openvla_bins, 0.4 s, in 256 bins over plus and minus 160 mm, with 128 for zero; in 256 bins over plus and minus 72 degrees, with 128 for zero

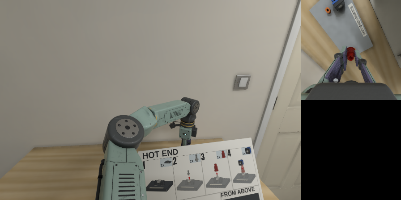R 176 256 703, 1 94 35, -44 31 -84, 20. Base. Camera 1372, 0 -94 -34

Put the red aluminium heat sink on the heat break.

61 109 131 128 106 119 0 128 128 128
